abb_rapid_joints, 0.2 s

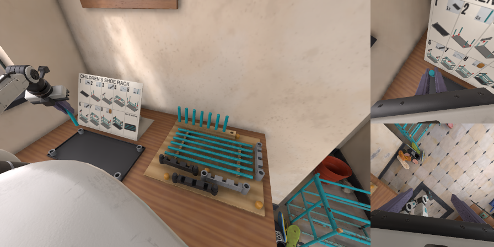R joints 30 107 -17 123 -70 93 -118, 300 -420 266, 0 0 -100, -57 -82 0, 128. L joints 126 110 -110 57 70 -68 5, 219 886 155, 26 39 -88, 84 -55 0, 15. Torso joints 394. Base. Head 40 40. Camera 135 55 572, 59 49 -64, 64 -77 0
T_ROB_R: MoveAbsJ [29.6,107.1,-16.9,123.2,-69.9,92.8,-118.3], vmax, fine, tool0;
T_ROB_R: g_MoveTo 128.0;
T_ROB_L: MoveAbsJ [125.9,110.1,-109.6,57.2,69.8,-67.9,5.3], vmax, fine, tool0;
T_ROB_L: g_MoveTo 15.0;
Set_torso [393.6];
Set_base [0.0,0.0,0.0];
Set_head [40.0,39.9];

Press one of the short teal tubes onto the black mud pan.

T_ROB_L: MoveAbsJ [126.7,110.1,-114.0,55.5,71.7,-64.2,5.1], vmax, fine, tool0;
T_ROB_L: g_MoveTo 0.0;
Set_head [39.9,39.9];
